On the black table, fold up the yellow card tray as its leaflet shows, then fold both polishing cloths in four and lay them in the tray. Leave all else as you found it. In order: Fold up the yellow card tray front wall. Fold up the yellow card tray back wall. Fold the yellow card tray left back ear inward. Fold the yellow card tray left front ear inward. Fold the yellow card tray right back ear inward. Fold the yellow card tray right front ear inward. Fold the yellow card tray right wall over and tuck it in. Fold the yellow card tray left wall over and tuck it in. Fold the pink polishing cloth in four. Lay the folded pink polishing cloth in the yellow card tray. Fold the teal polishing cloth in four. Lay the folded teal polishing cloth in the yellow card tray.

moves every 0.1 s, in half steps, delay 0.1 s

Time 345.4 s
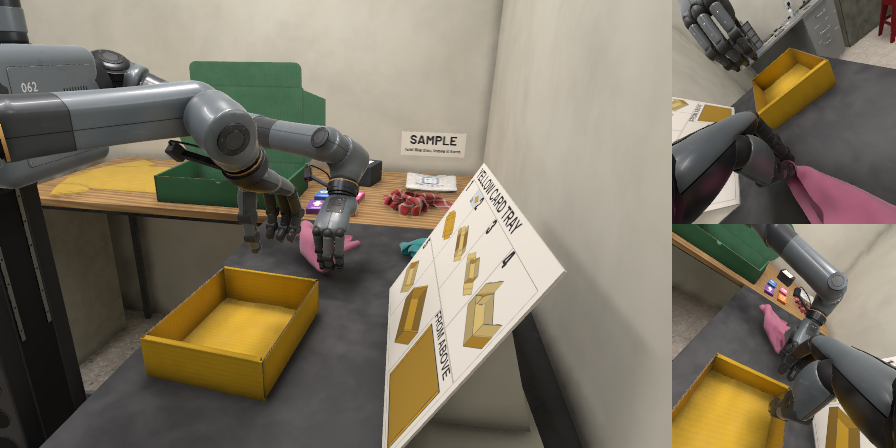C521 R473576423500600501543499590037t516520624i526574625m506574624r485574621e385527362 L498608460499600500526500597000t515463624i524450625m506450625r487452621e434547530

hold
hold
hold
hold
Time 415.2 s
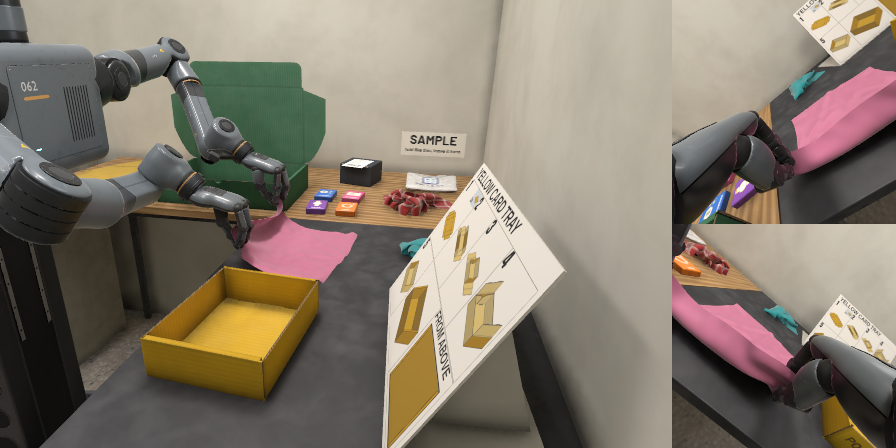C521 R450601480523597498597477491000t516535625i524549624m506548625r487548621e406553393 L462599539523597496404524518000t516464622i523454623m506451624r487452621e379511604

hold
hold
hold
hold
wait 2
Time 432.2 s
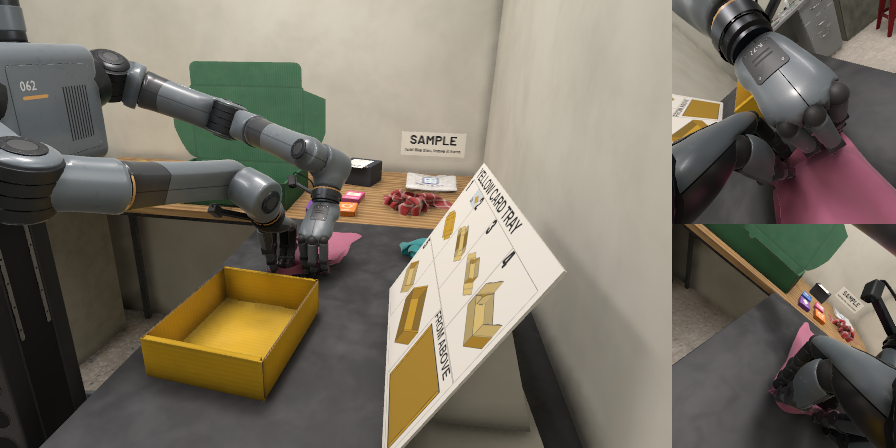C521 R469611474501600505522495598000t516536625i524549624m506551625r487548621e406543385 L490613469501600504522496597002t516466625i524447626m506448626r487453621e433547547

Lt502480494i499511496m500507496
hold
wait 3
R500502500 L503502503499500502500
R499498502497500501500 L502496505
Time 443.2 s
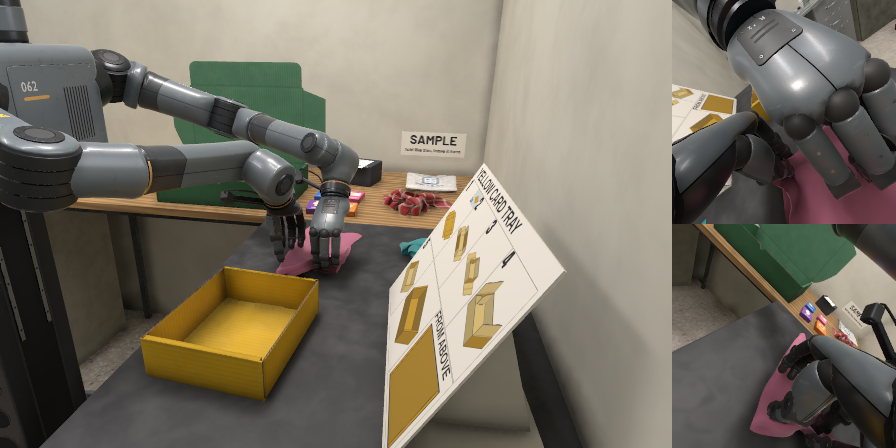C521 R474605477507600504506496600043t517517624i526576625m506577625r485577621e410541390 L495610468500600500515500599000t516463625i524447626m506448626r487453621e434546545

R506506500501492496500
R504504501501494498500
R504504501501496498500
hold
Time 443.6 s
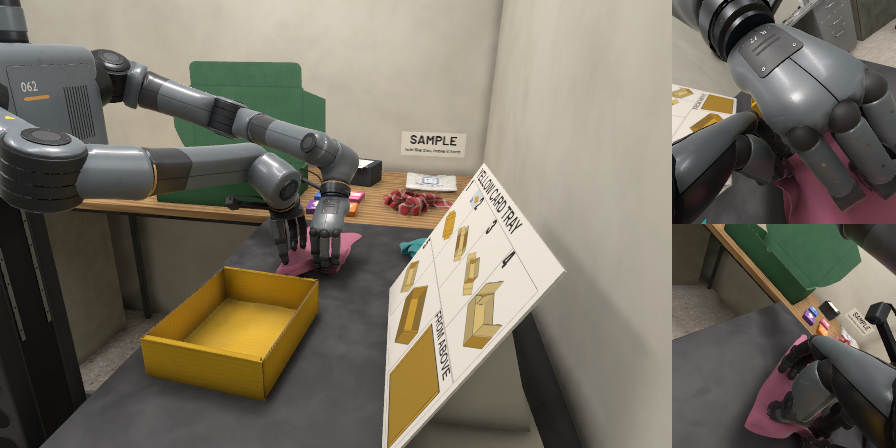C521 R475606477508600505501495600043t517517624i526576625m506577625r485577621e411542392 L495610468500600500515500599000t516463625i524447626m506448626r487453621e434546545

hold
hold
R500506496500504500500
R501514492499508502500
R504516491499508502500
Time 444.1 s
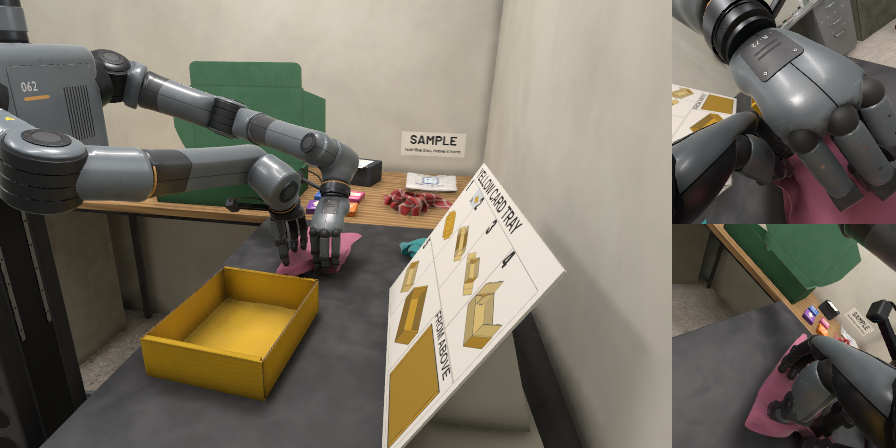C521 R476608477508600505503495600043t517517624i526576625m506577625r485577621e410542391 L495610468500600500515500599000t516463625i524447626m506448626r487453621e434546545

R503514493501506503500
R500512494502504501500
R501508496500504500500
hold
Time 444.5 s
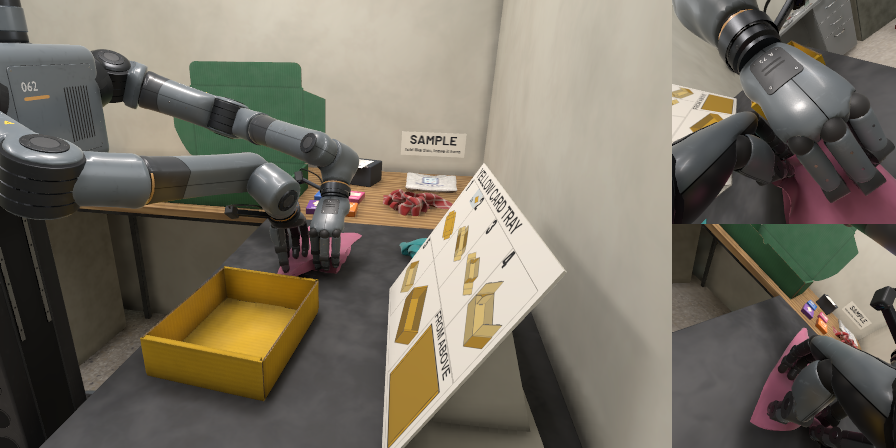C521 R476610475507600505507495600043t517517624i526576625m506577625r485577621e409544391 L495610468500600500515500599000t516463625i524447626m506448626r487453621e434546545

R500500500
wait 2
R500504500
R500506500
R498508499
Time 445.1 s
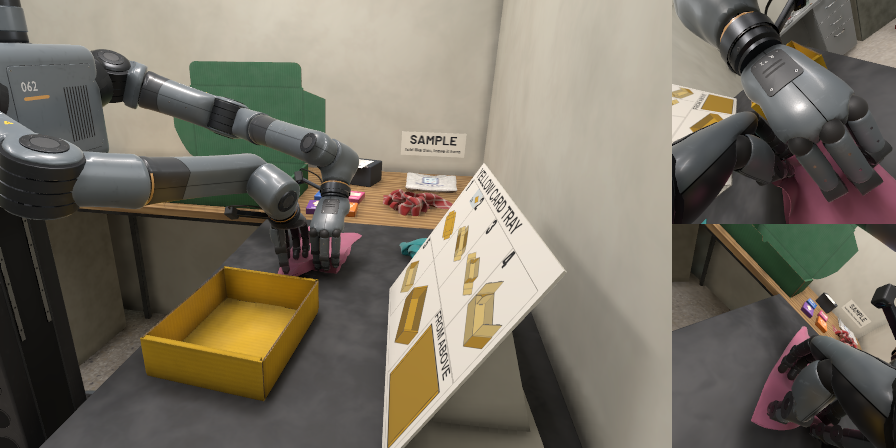C521 R476611475507600505508495600043t517517624i526576625m506577625r485577621e409544391 L495610468500600500515500599000t516463625i524447626m506448626r487453621e434546545

R498506499
R498506499
R498508499
hold
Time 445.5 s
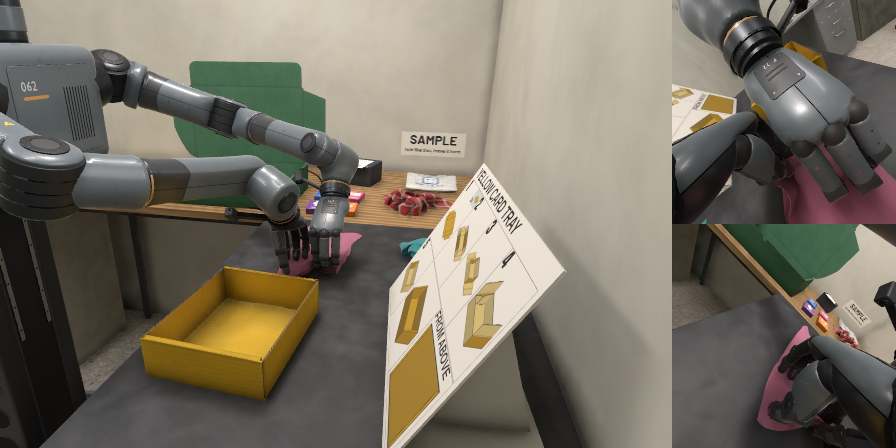C521 R476611475508600504508495600043t516517624i526576625m506577625r485577621e409544391 L495610468500600500515500599000t516463625i524447626m506448626r487453621e434546545

Rt501499500
hold
Rt502499500
Rt501503500i500498500m500497500r500496500
R500506500t501508500i499492500m500492500r501491500
R499506502t501512500i499489500m500488500r501488499
R499506504t501512500i499490500m500493500r501494499
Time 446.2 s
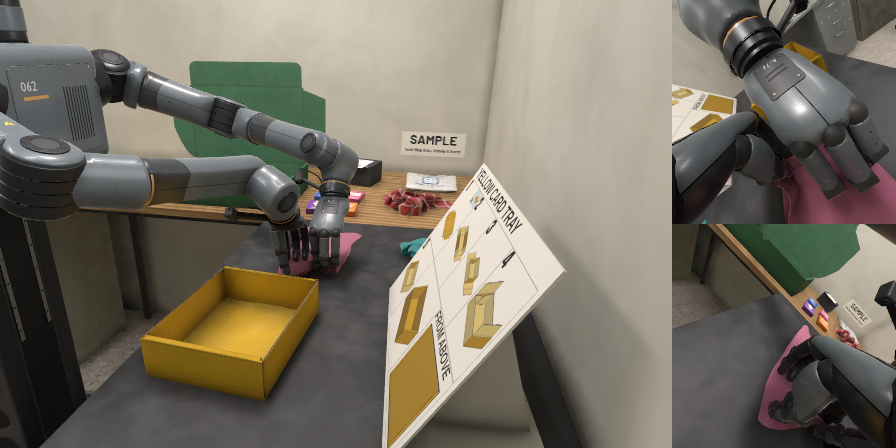C521 R476611475508600504508495600031t516521624i526569625m506569625r486568621e410544391 L495610468500600500515500599000t516463625i524447626m506448626r487453621e434546545

R499506504t501504500i500495500m500495500r500495500
R499506504t501504500i500497500m500497500
R499506504t501501500i500499500m500499500r500496500
R499506504t501507498i500497499m500499499r501494500
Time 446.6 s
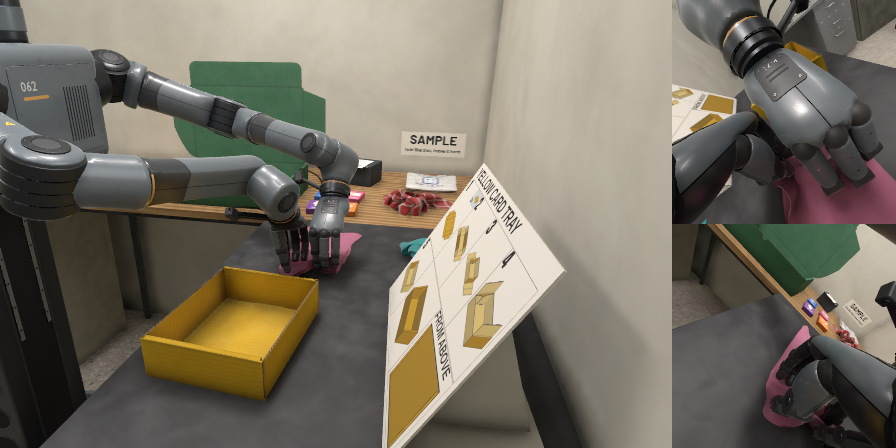C521 R476611476508600504508495600022t516525624i525564625m506564625r486563621e410544391 L495610468500600500515500599000t516463625i524447626m506448626r487453621e434546545

R500506504t501512497i500494498m500497499
R500506504t502513497i499493498m500496499
R499504504
R497504503r500499500
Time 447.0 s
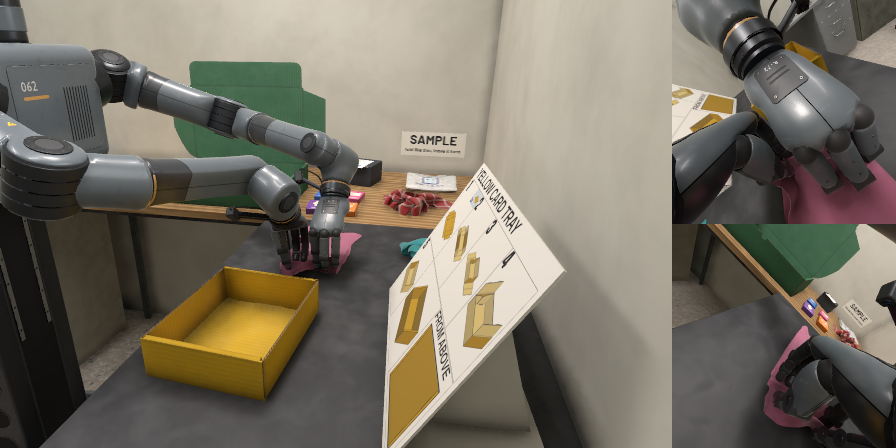C521 R476611476508600505508495600010t516534622i525559623m506561624r486559621e410544392 L495610468500600500515500599000t516463625i524447626m506448626r487453621e434546545

R497506503t501504499i500498500r500498500
Rt501501500
Rt500499501i500501501
R497504501t501498501r500499500
Rt501497501m500500501r500499500
Ri500501501r500498500
Rt500498501
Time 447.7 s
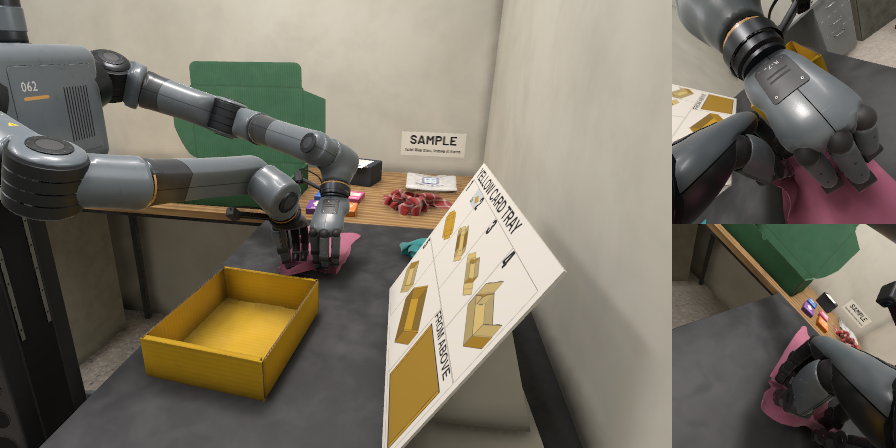C521 R476612477508600505508495600009t517534622i525558624m506560624r487556621e410544392 L495610468500600500515500599000t516463625i524447626m506448626r487453621e434546545

L501500498
hold
Rm500499500r500499500
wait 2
Rt501503500i500497500m500499500
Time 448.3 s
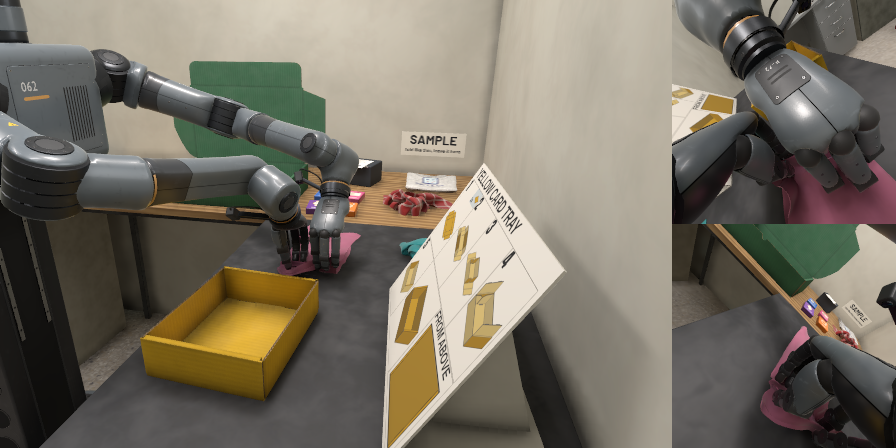C521 R476612477508600505508495600009t517533623i525559624m506559624r487554621e410544392 L495610468500600500515500599000t516463625i524447626m506448626r487453621e434546545

Rt501507498i500495498m500498499
Rt501510497i499494498m500496499r500499500
Rt501510497i500494498
R499504504 L499500502
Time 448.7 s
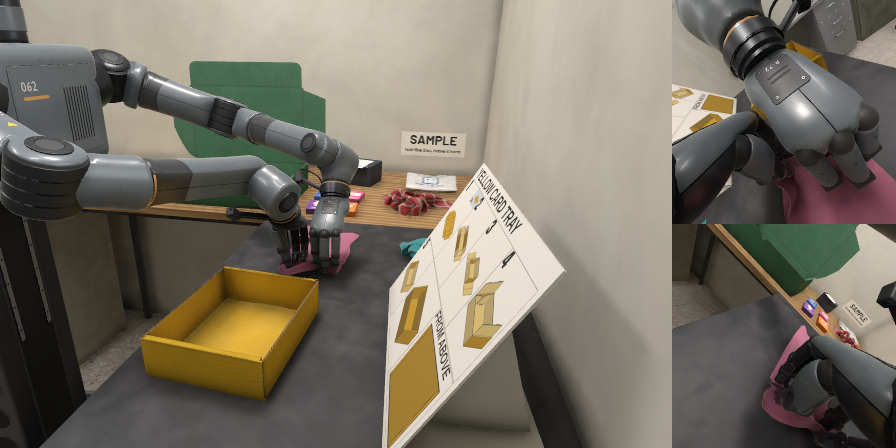C521 R476612477508600505508495600002t516537622i524556624m506557624r487553621e410544392 L495610468500600500515500599000t516463625i524447626m506448626r487453621e434546545

Rr500499500
hold
hold
Rm500498499r500499500
hold
Rt502507498
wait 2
R497498501499502502500m500498500 L501494503
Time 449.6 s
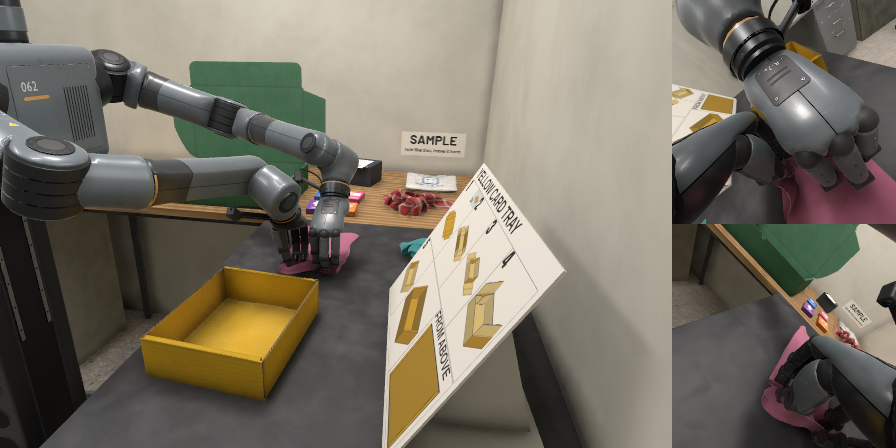C521 R476612477508600505508495600001t515538622i524555624m506556623r487552621e410545392 L495610468500600500515500599000t516463625i524447626m506448626r487453621e434546545

R497492501 L502490505
R497486503499502502500 L502484507
R496480505497504501500t503507498i500495499 L503480510
R498472506497504503500 L504476512
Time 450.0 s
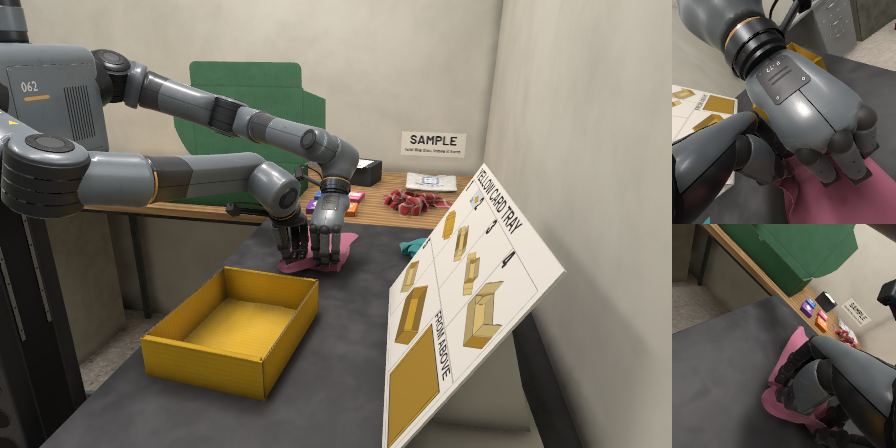C521 R476609478507600503510496599000t515538622i524555624m506556624r487552621e410543392 L496607470500600500515500599000t516463625i524447626m506448626r487453621e434545547

R497468507497504503500r500499500 L503472514
R497470507497506503500t502508498i500495498m500497499 L501472513
R498472506497506503500 L501474513
R499476504497504503500 L501480509
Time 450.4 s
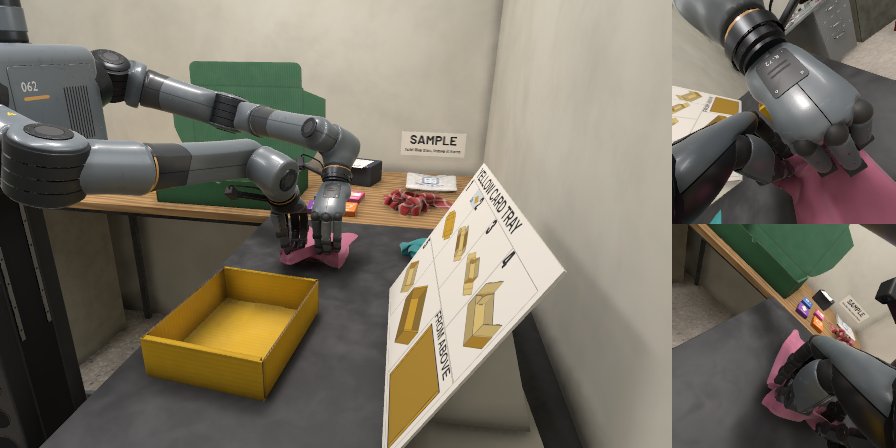C521 R475603479504600501514499599000t516539622i524554624m506556624r487551621e411540392 L496601472500600500515500599000t516463625i524447626m506448626r487453621e434543550

R499482504i500494498r500499500e507482503 L501484509
R499490502 L500492504
hold
hold
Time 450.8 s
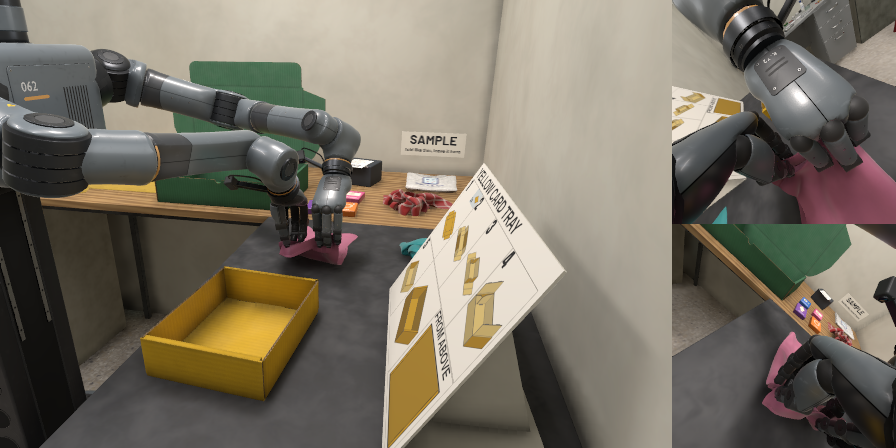C521 R475600479504600499514500599000t516539622i524554624m506556624r487551621e412537392 L496599473500600500515500599000t516463625i524447626m506448626r487453621e434542551

R500500500t502508498m500496499
R499498502499502502500 L500496500
R500488504500500504500 L502486507
R502478507502500507500t502509497i499493498m500496498r500499499 L502474511
R502468511 L503466514
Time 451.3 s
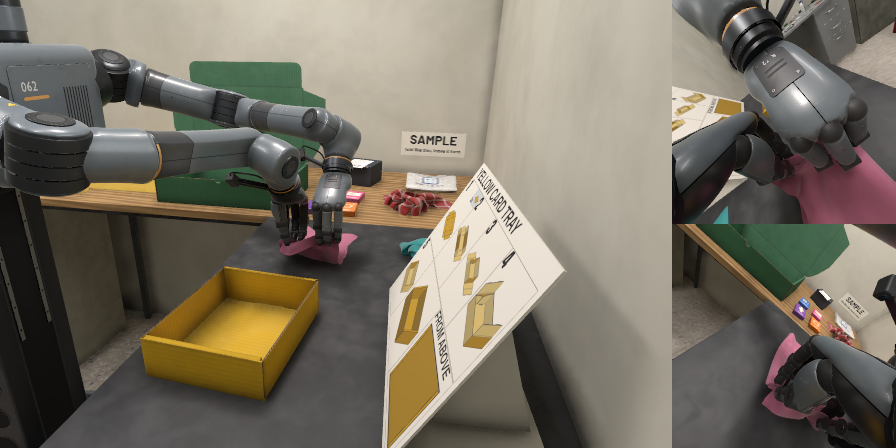C521 R476598480501600500515500599000t516539623i524554625m506556625r487550621e413536393 L497597474500600500515500599000t516463625i524447626m506448626r487453621e434541552

R501464513r500499500 L503460514e501478515
R501460513500498500500m500496498r500499500 L503456516e503474516
R501456515 L502452518
R499452515 L502450518500498500500
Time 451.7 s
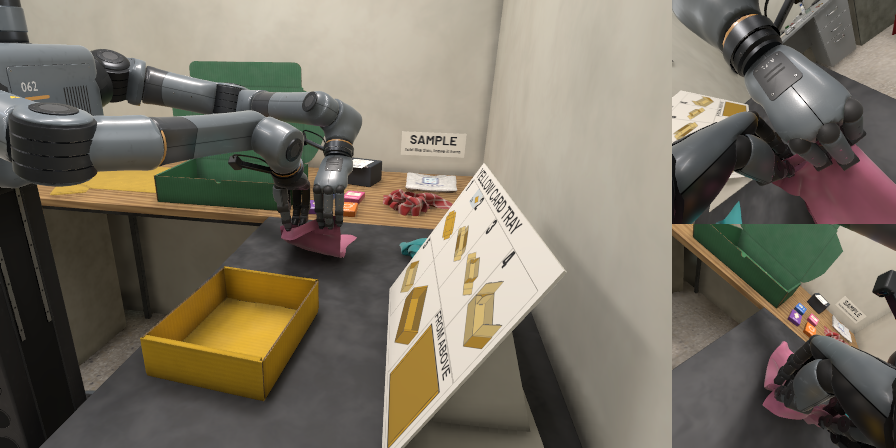C521 R476590483500600500514500599000t516539623i524554625m506555625r487550621e414533394 L497588478500600500515500599000t516463625i524447626m506448626r487453621e434537555

R500450513 L502446518
R501448513500498500500t502510497 L500444517500498500500
R501446513 L502442518
R499442515499498502500e507470509 L502440518500498500500
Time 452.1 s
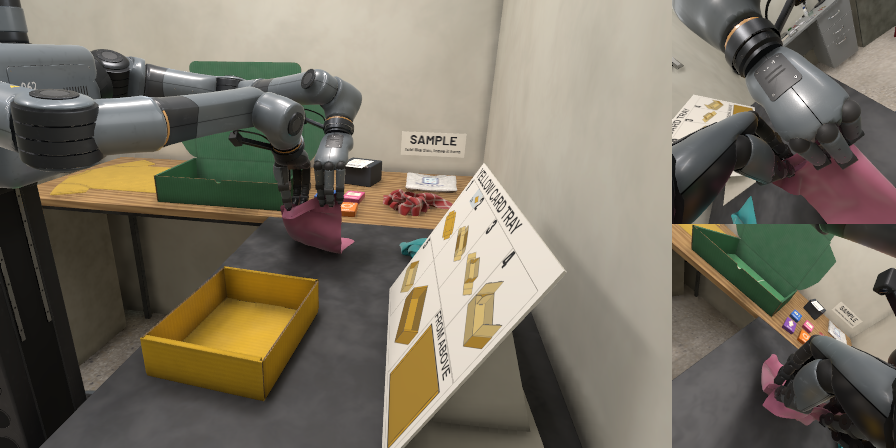C521 R476578486501600500513500599000t516539623i524554625m506555625r487550621e416529396 L498576482500600500513500599000t516463625i524447626m506448626r487453621e434532559

R499440515499496502500r500499500e505470508 L499438519499496502500
R497440514500496500500e508468512 L497438520
R497438514500496500500 L497436518502496501500
R496438509502496501500 L498438516
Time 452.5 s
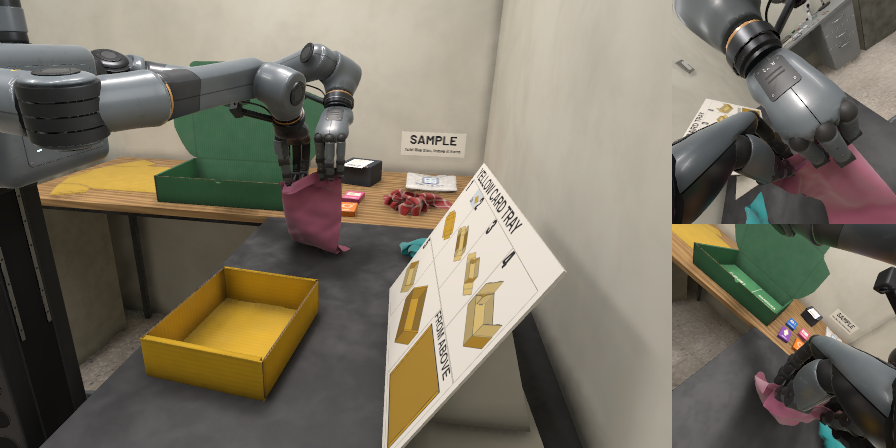C521 R476565489500600500510500599000t516539623i524554625m506555625r487549621e417522398 L497563486500600500510500599000t516463625i524447626m506448626r487453621e433527562

R495440507502496501500 L498440512500496500500e499470508
R492442504500496500500 L495440507500496500500e496470509
R492444499500496500500 L492440504500496500500
R491444495500496500500 L492444499500496500500
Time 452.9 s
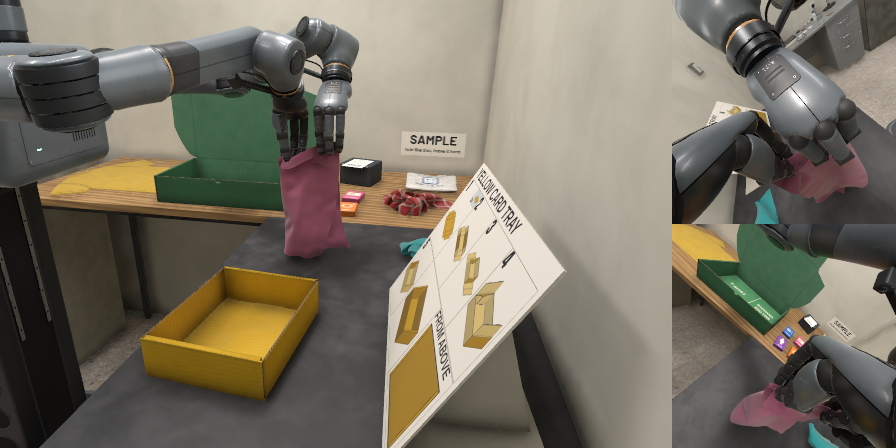C521 R475553490500600500507500600000t516539623i524554625m506555625r487549621e418516399 L496550487500600500508500600000t516463625i524447626m506448626r487453621e433521564

R491446490499496502500 L493448495500494500500
R492450488499496502500 L493450491
R490454486500496500500 L492452488500496500500
R489458483500496500500 L490456486500496500500
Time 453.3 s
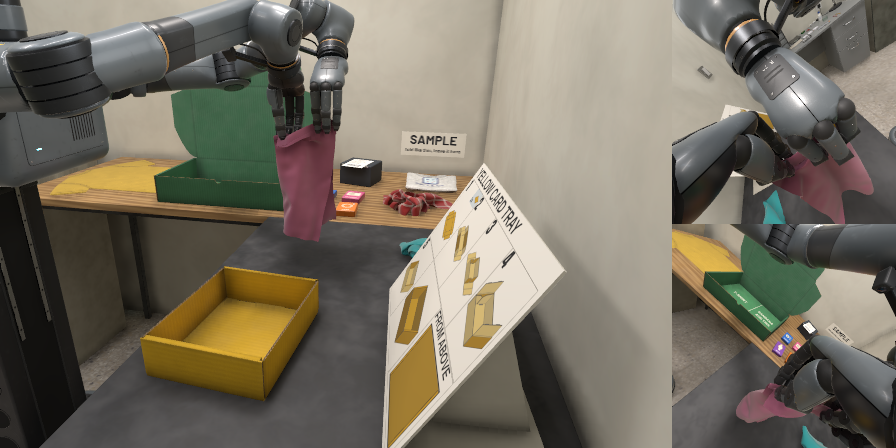C521 R473542487500600500504500600000t516539623i524554625m506555625r487549621e417512398 L495539486500600500504500600000t516463625i524447626m506448626r487453621e433517563

R489460483500496500500 L490460486500496500500
R491464484502496501500 L492466486500496500500
R492472486499496502500 L493470489
R496484492499498502500 L496482494
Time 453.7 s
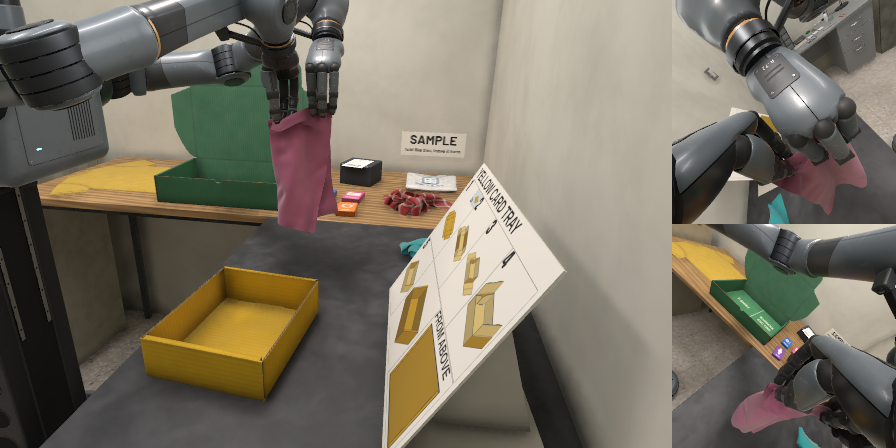C521 R471534484500600500501500600000t516539623i524554625m506555625r487549621e416510396 L493532483500600500501500600000t516463625i524447626m506448626r487453621e434514562

hold
hold
hold
hold
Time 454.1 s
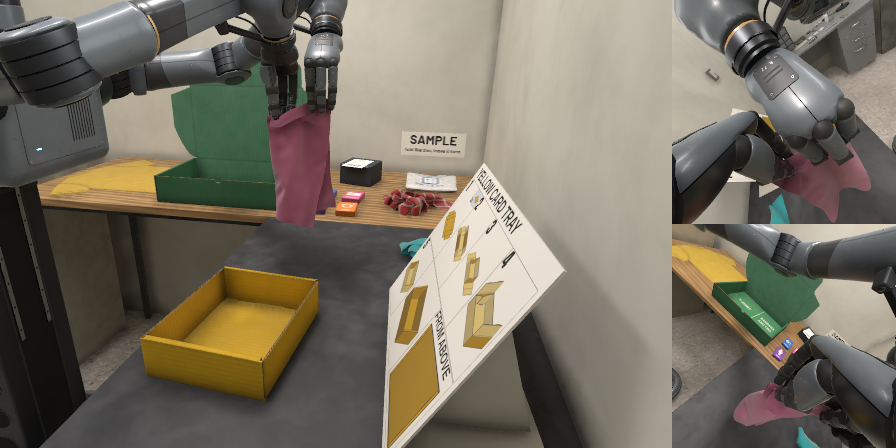C521 R471534483500600500501500600000t516539623i524554625m506555625r487549621e416510396 L493531483500600500501500600000t516463625i524447626m506448626r487453621e434514561

R498500499
hold
hold
hold
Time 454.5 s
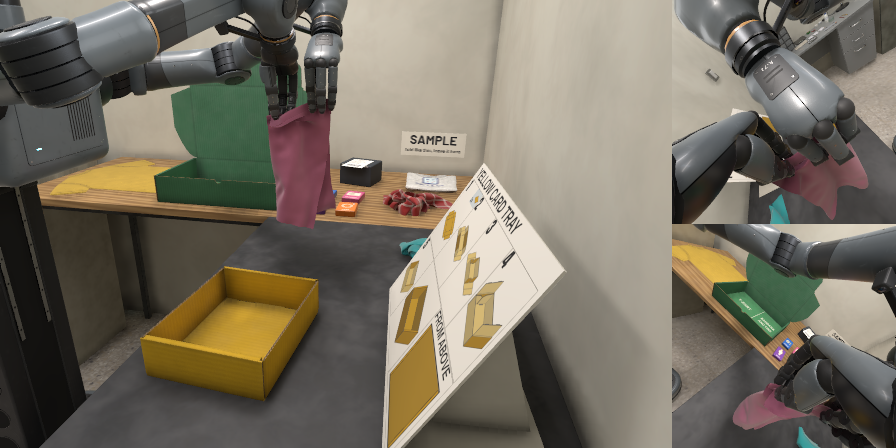C521 R471534483500600500501500600000t516539623i524554625m506555625r487549621e416510396 L493531483500600500501500600000t516463625i524447626m506448626r487453621e434514561

hold
hold
hold
hold
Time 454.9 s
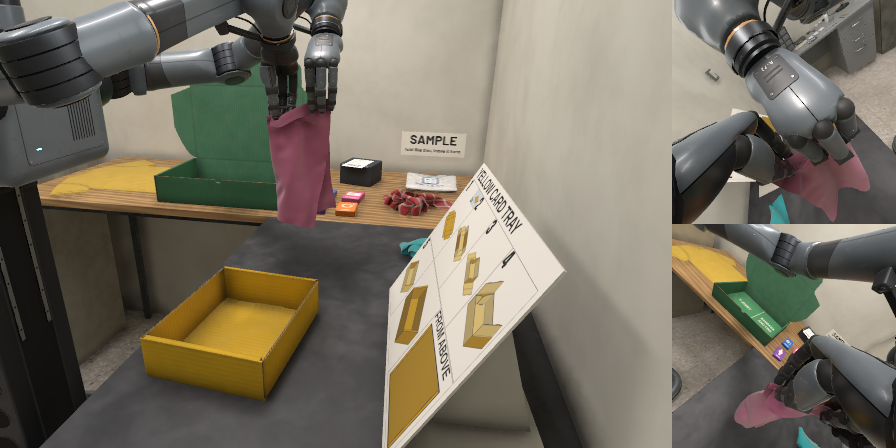C521 R471534483500600500501500600000t516539623i524554625m506555625r487549621e416510396 L493531483500600500501500600000t516463625i524447626m506448626r487453621e434514561

hold
hold
hold
hold
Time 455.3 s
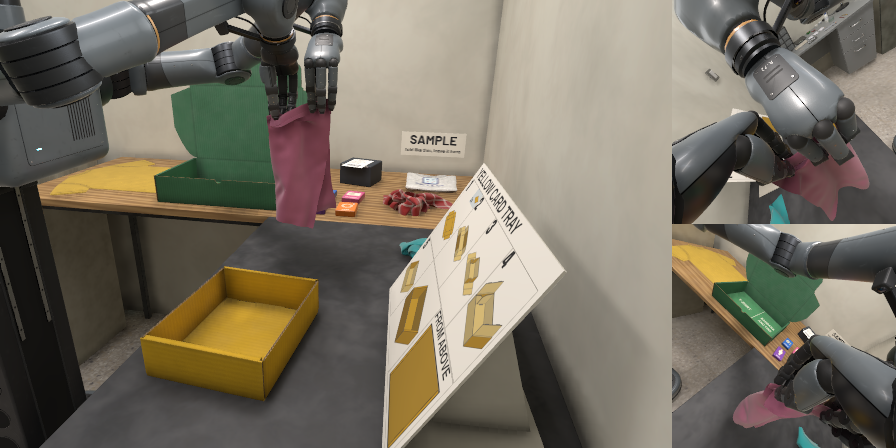C521 R471534483500600500501500600000t516539623i524554625m506555625r487549621e416510396 L493531483500600500501500600000t516463625i524447626m506448626r487453621e434514561

hold
hold
hold
hold
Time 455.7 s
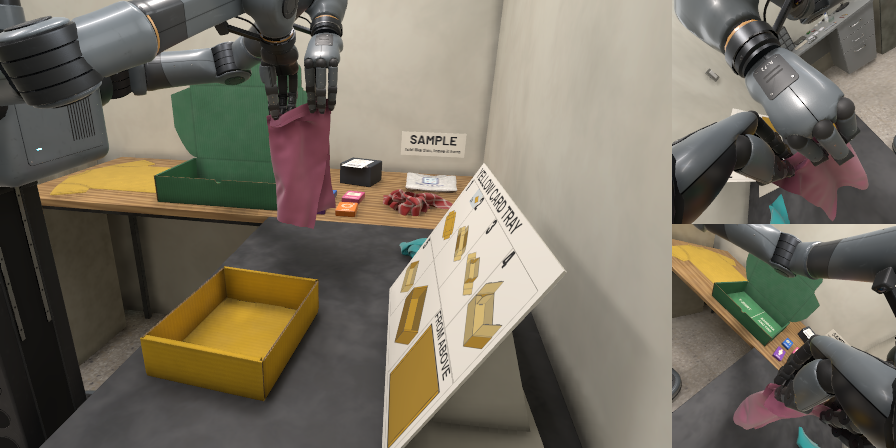C521 R471534483500600500501500600000t516539623i524554625m506555625r487549621e416510396 L493531483500600500501500600000t516463625i524447626m506448626r487453621e434514561

hold
hold
hold
B500500496
B500500485
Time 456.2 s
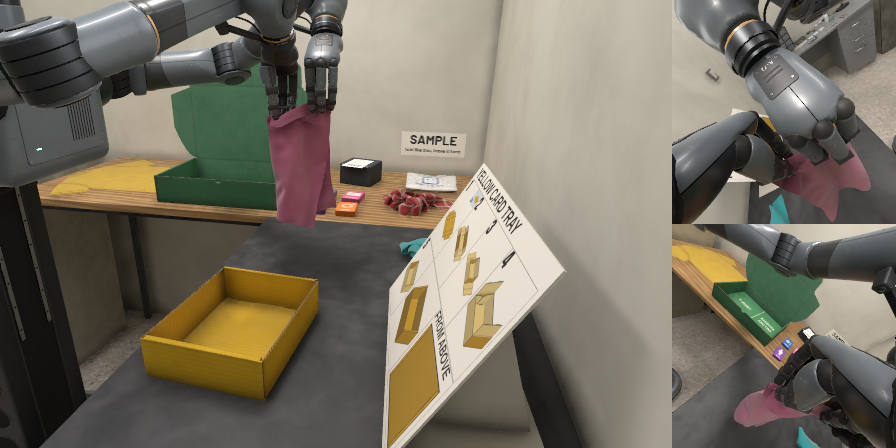C521 R471534483500600500501500600000t516539623i524554625m506555625r487549621e416510396 L493531483500600500501500600000t516463625i524447626m506448626r487453621e434514561

B500500468
R500500496 L500500494 B500500452
R499500491 B500500439
L499498491502500501500 B500500432
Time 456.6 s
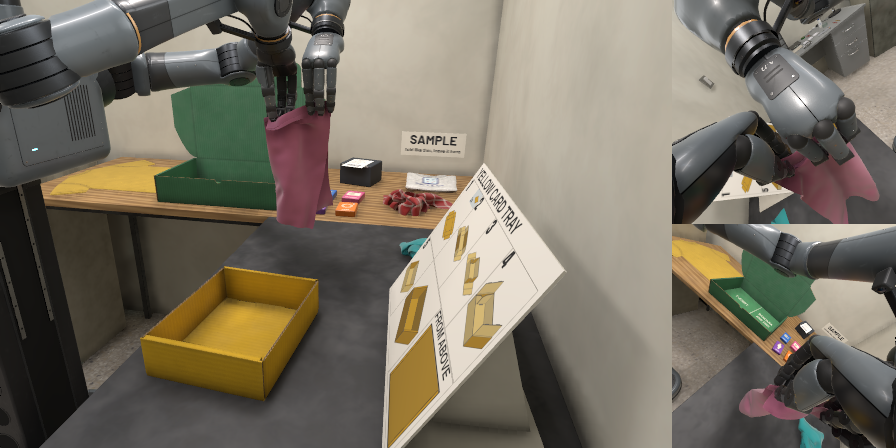C521 R470534470500600500511500599000t516539623i524554625m506555625r487549621e405510387 L492531467500600499511501599000t516463625i524447626m506448626r487453621e443514548

R497500497 B500500430
B500500433
B500500441
B500500453
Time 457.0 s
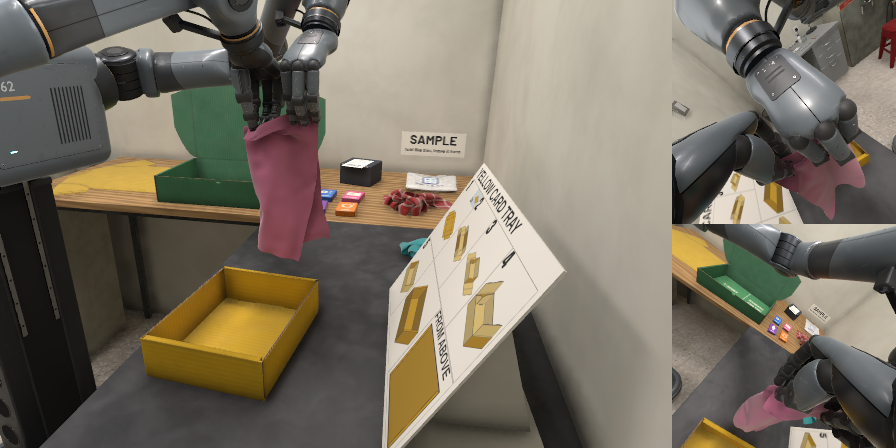C521 R465534442500600500531500595000t516539623i524554625m506555625r487549621e384510375 L485531435500600500531500595000t516463625i524447626m506448626r487453621e454514525

B500500468
L502500505 B500500485
R502500507 L504500508
hold
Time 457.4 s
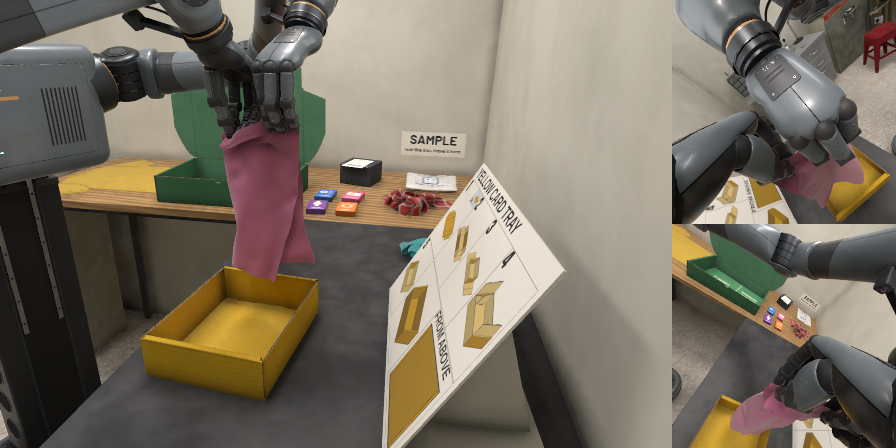C521 R461534432500600500538500592000t515539623i524554625m506555625r487549621e377510372 L481531423500600501539500592000t516463625i524447626m506448626r487453621e456514518

hold
hold
hold
hold
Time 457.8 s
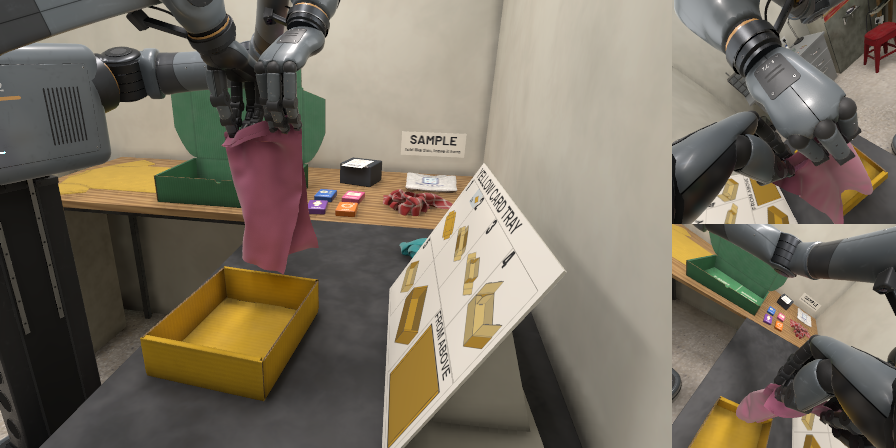C521 R461534433500600500538500593000t515539623i524554625m506555625r487549621e378510373 L482531424500600500538500592000t516463625i524447626m506448626r487453621e456514519

hold
hold
hold
hold
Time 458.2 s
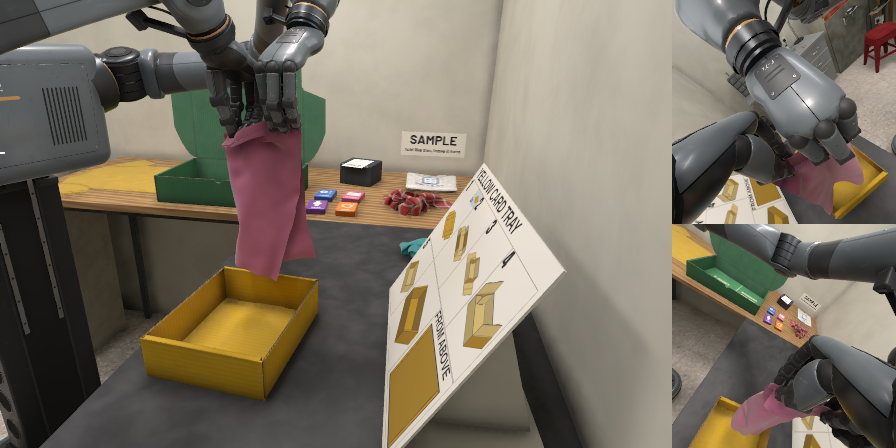C521 R461534433500600500538500593000t515539623i524554625m506555625r487549621e378510373 L482531424500600500538500592000t516463625i524447626m506448626r487453621e456514519

hold
hold
hold
hold
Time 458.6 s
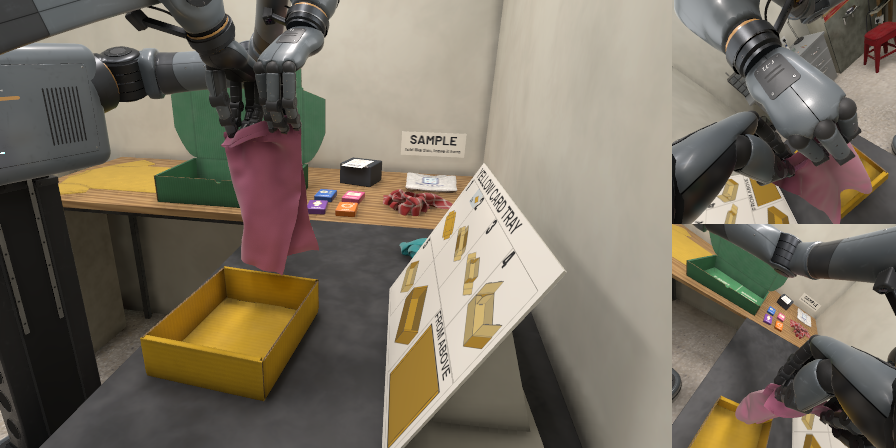C521 R461534433500600500538500592000t515539623i524554625m506555625r487549621e378510373 L482531424500600500539500592000t516463625i524447626m506448626r487453621e456514519

hold
hold
hold
hold
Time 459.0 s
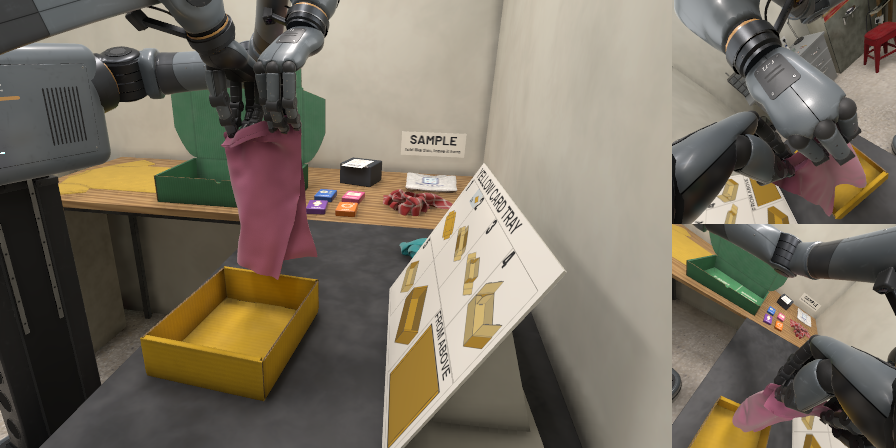C521 R461534433500600500538500592000t515539623i524554625m506555625r487549621e378510373 L482531424500600500539500592000t516463625i524447626m506448626r487453621e456514519

hold
hold
hold
hold
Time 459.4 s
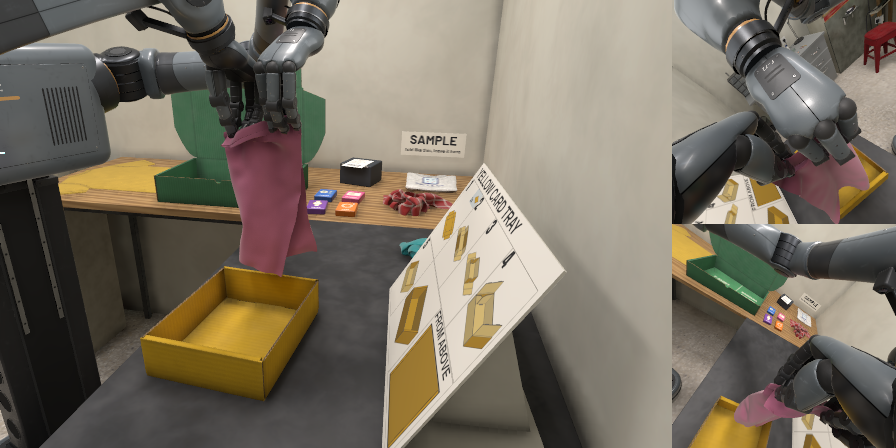C521 R461534433500600500538500592000t515539623i524554625m506555625r487549621e378510373 L482531424500600500539500592000t516463625i524447626m506448626r487453621e456514519

hold
hold
hold
hold
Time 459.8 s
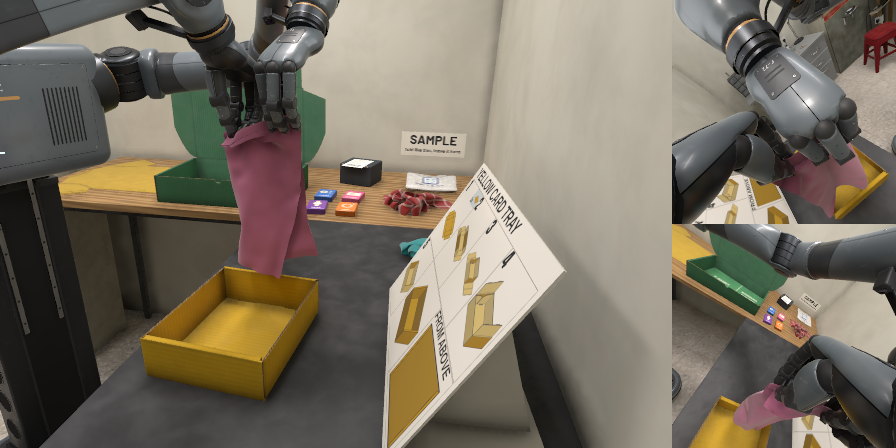C521 R461534433500600500538500592000t515539623i524554625m506555625r487549621e378510372 L482531424500600500539500592000t516463625i524447626m506448626r487453621e456514519

hold
hold
hold
hold
